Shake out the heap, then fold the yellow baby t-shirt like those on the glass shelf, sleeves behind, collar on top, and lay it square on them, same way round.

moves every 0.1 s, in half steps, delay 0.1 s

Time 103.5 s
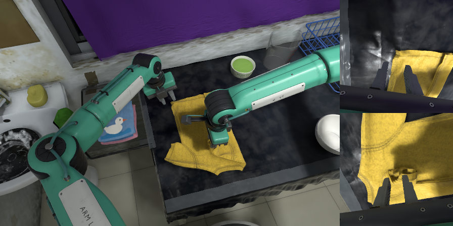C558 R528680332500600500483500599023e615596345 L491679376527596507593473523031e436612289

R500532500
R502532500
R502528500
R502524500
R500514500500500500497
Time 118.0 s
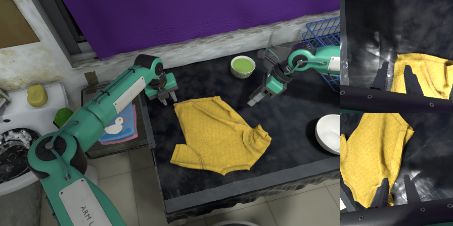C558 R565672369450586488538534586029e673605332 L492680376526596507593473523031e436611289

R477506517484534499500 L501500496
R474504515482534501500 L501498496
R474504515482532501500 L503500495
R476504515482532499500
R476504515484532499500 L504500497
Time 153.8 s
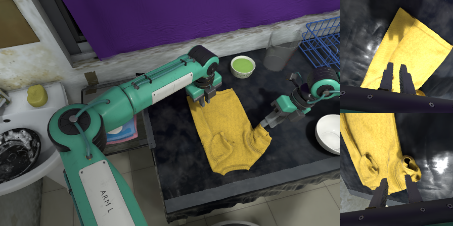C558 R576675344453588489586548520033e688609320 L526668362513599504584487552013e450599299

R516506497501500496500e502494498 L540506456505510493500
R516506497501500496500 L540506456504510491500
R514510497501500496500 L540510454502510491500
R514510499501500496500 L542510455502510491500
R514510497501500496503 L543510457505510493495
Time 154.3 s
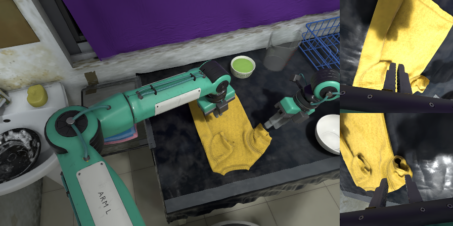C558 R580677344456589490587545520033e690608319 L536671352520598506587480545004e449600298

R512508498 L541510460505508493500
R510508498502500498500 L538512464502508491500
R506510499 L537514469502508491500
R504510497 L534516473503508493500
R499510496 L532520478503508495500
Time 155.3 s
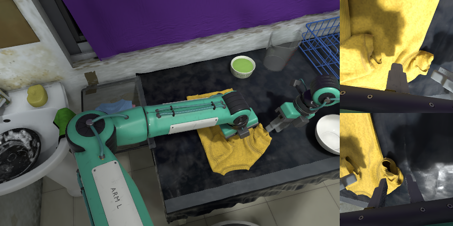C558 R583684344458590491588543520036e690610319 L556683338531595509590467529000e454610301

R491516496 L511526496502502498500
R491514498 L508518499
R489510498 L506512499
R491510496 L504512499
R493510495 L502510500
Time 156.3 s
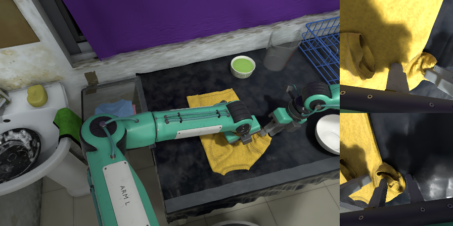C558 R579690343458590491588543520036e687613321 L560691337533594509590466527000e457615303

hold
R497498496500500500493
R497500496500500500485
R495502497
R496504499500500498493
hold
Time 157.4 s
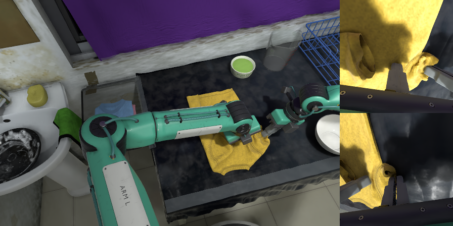C558 R578691343459591491588542521004e685614322 L560691337533594509590466527000e457615303

R497502496
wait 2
R500498498 L500500498
R502494498 L500502498
R502492498 L500504498
R502492498
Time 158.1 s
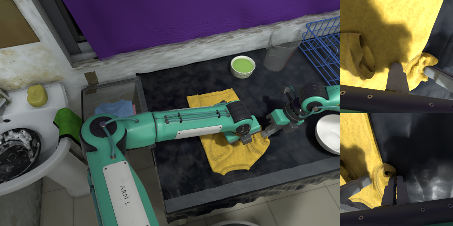C558 R578691343459591491588542520004e686613322 L560691338533594509590466527000e457615303

R504492497498502502500
R508494499497504507500
R512496498496508511500
R514498497495514515500
R514498497494516520500
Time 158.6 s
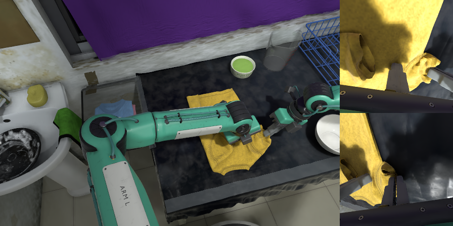C558 R580690343455589490587546517004e689614319 L560692338533594509590466527000e457615303

R514496499494516522500
R514498497494516520500
R514498497494516520500
R512498498493514518500
R508496499494510513500
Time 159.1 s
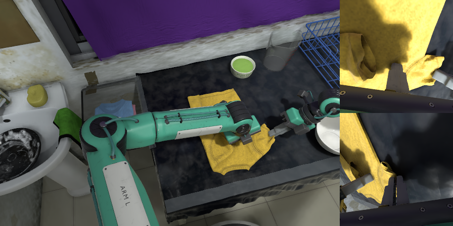C558 R584690343438578493579562502004e698617310 L560691338533594509590466527000e457615303

R504498499497506507500 L498504498
hold
R500498498
hold
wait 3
R498498498 L495494497
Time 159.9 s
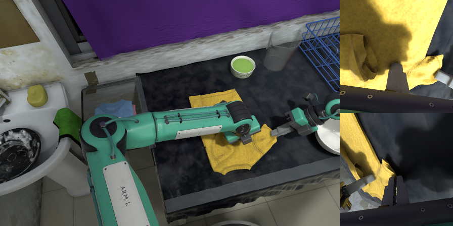C558 R585690343433574494575567496003e700617307 L560691338533594509590465527000e457616303

L491486496
R496496499 L489474496
R493496497 L487466494
R493496495 L489466494
L491470498500500500510
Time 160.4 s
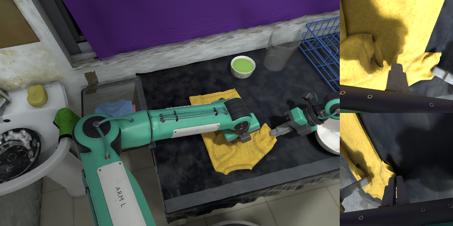C558 R585690343433574494575566496003e700617307 L558685337533594509590466527000e454612301

L495472505500500502507
R498498498 L498476511501500504508
L500478520501500504500e514480508
L499478529501500506503
L499476539502502510500
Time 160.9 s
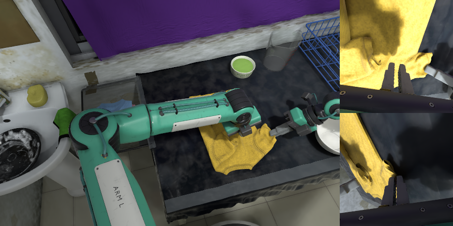C558 R584689343433574494575566496003e700617308 L557679341530595509591469527012e456607303

L500478545500502510504
L498480551500502512500
L498482553503502514504
L500482555503500514500
L500484553502500512504e546484516
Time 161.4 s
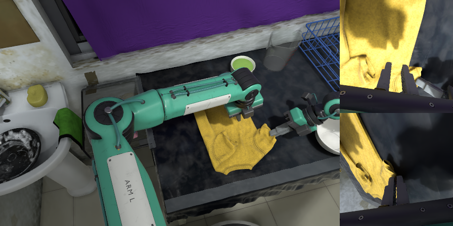C558 R584690343433574494575566496003e700617308 L557674355519598509594479525020e466603307

L500490551502502512500
L499494549502502512500
L502498544502500512500
L502502542502500512503
L504506542501500514500
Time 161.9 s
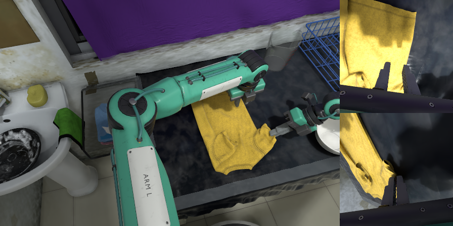C558 R584689343433574494575566496003e700617308 L558673367510599510596488525027e475601310

L504510544501500514500
L504512544503500514500
L505514546503500514503e569512509
L504514544501500516500e576510506
L506514540501502514500
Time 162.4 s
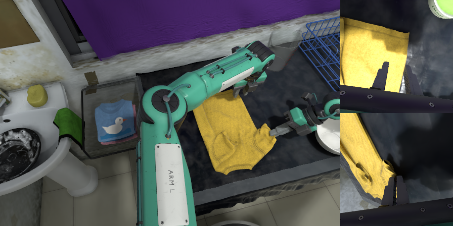C558 R584689343433574494575566496003e700617308 L559677381495599510597503524030e495604313

L505514536502502512500
L502514534502500512500
L503510528502500510500
L504506520501500508503
L500502510
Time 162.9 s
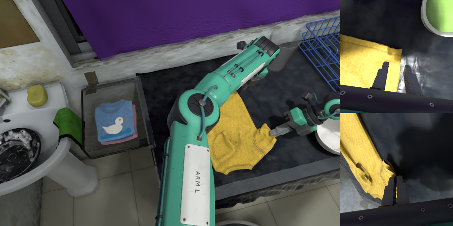C558 R584690343433574494575566496003e699617308 L560681389486598510597511524030e508608313

hold
hold
hold
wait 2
L498506498
L498514498
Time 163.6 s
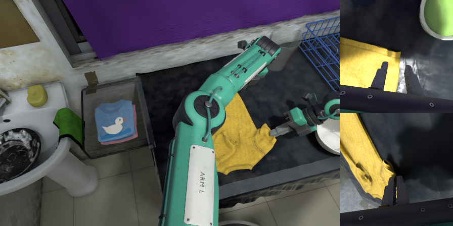C558 R584690343433574494575566496003e699617308 L560681391485598511596512524033e512610313

L498522500
L496526501
L494528501
L494526501
L496522501
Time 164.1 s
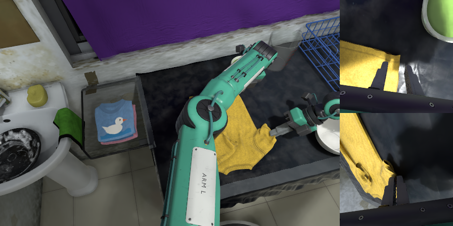C558 R584690343433574494575566496003e700617308 L560688392485598511596512524033e514615312

L498516500
L498508498
L499502496
hold
hold
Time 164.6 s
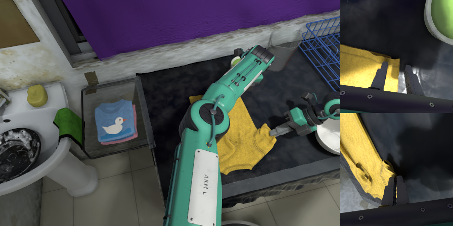C558 R584690343433574494575566496003e700617308 L559692392485598511596512524033e515617312

hold
L497498496500500500493
L495498495500500500487
L493500495
L493498497500500500492
L495500495
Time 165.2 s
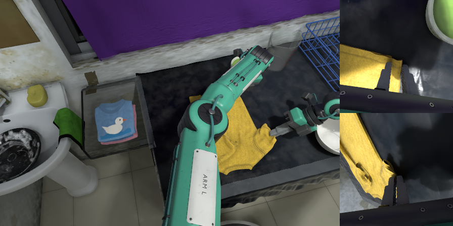C558 R584690343433574494575566496003e700617308 L559692392485598511596513524012e514617312

L495500495500500500496
hold
L493500497500500500495
L493500495
L493500495
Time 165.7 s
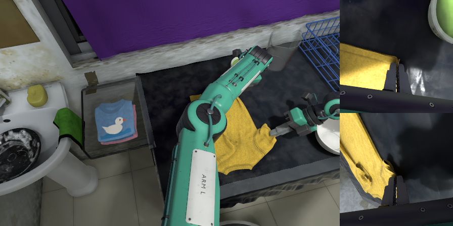C558 R584689342433574494575566496003e699617308 L558692392484598510596513524003e513617312

hold
hold
hold
R495488497503498495500 L497496496501500496500
R493478497504496489500 L495492497501500494500
R489468496507496484500 L493488497500500490500
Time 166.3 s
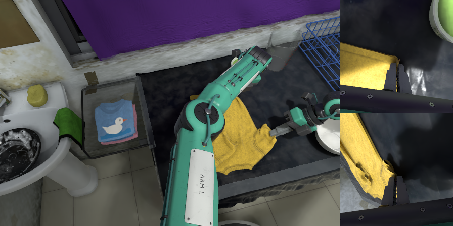C558 R584688342435576495576565498003e699616309 L557692391486598511597511524003e510616312

R489464496509496482500e484472523 L493486495500502490500e478486502
R489462496508496480500 L493482495500502488500e474486503
R487464496508496480500 L493482495500502488500
R485468495509496482500 L491486496500500488500
R480470494509496482500 L491486496500500490500
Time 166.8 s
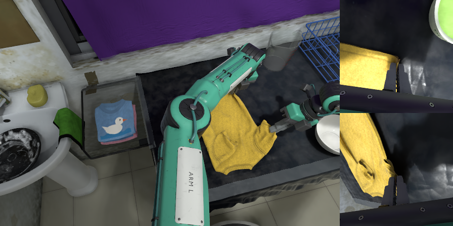C558 R581679342449586498586551505003e694609315 L556688391496599511597502522003e501613313

R478472492507496482500 L491486496500502490500
R474474493507496482500 L489486496500502490500
R472478493507496484500 L487488494500500490500
R470480491509496484500 L487488494502500489500
R469480490509498482500 L487490494502502489500
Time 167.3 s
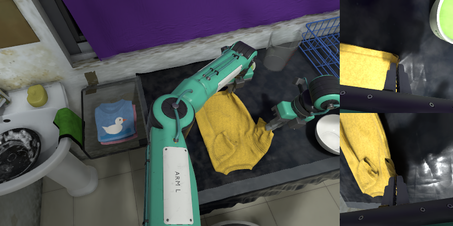C558 R576673341461592502592538511003e686605322 L553686391504599511597494522003e494612313

R468482490509498482500 L485490495500502490500
R464484491509496482500 L483492495500500490500
R464486491509496482500 L482492493500500490500
R463490489509496482500e430472538 L482492493500500490500
R461492489509498482500 L484494493500502488500
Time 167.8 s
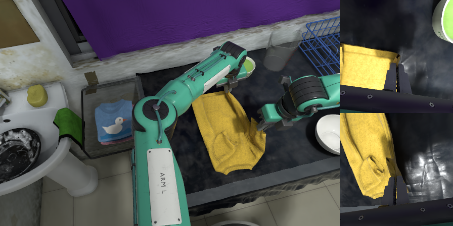C558 R567669338476597509596522516003e671600333 L550684390513598511597485521003e485612312

R461496489509498482500 L483496495500502488500
R463500489508498480500 L482500493500500490500
R463502489509498482500 L484498493500500490500
R463504489509498482500 L484498493500500490500
R464506491507498482500 L485498495500500490500
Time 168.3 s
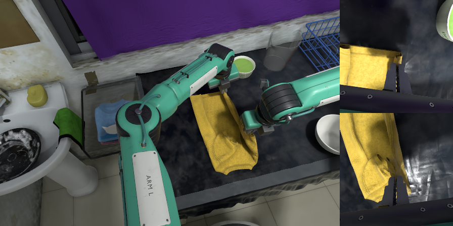C558 R556669336494598517598503519003e646594342 L545683389523597511595475520003e475615309

R466508490507498482500 L483500495500500490500
R470510491509498482500e425488510 L487500494500502490500
R472512491509498482500e424490506 L487502494500502490500
R472514491507498482500 L489502494500500490500e482510493
R474518491507498484500 L489504496500500490500
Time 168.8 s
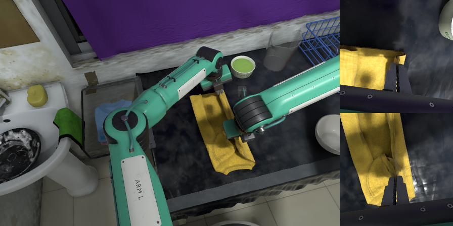C558 R548672334508597523597487520003e629591344 L542684388531594511592467520003e470617308

R478520492509498484500 L489504496500500490500
R480522494509500482500 L493508495500500490500
R483524495509500482500 L493508497502500489500
R487528494508500480500 L493510497500500490500
R489532496508500480500 L495510497500500488500
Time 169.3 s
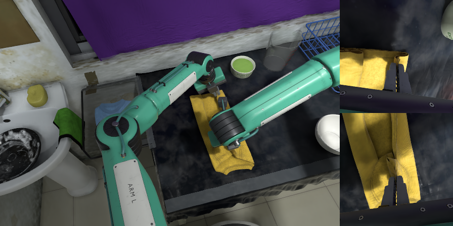C558 R542678333525592531593469519003e607594343 L539686387541591511589458519003e464622305

R491532496508500480500 L495510497500500488500
R493528495509500482500 L497510496500500490500
R493522495508500486500 L497506496500500492500
R497512496505500493500
L502500498
